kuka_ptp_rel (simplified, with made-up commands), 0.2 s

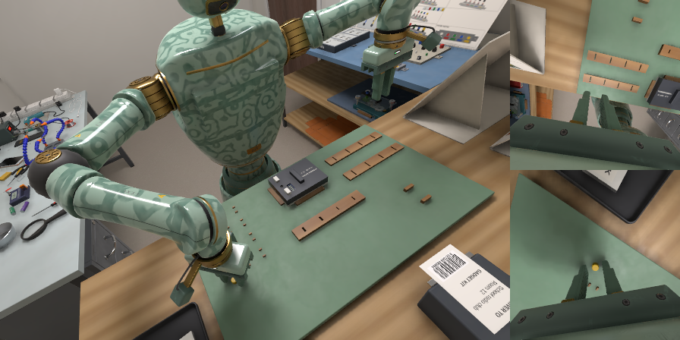R joints 112 45 -105 91 -114 96 -119, 567 -266 36, -1 0 -100, -71 -70 1, 27. L joints 131 63 -98 121 150 -120 99, 432 279 179, 0 0 -100, -1 -100 0, 20. Torso joints 212. Base. Camera 822 -239 533, -69 23 -68, 48 86 -20

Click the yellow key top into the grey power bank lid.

R: PTP_REL {A1 -0.45, A2 -0.02, A3 -0.02, A4 -0.03, A5 -0.11, A6 -0.46, A7 0.23}
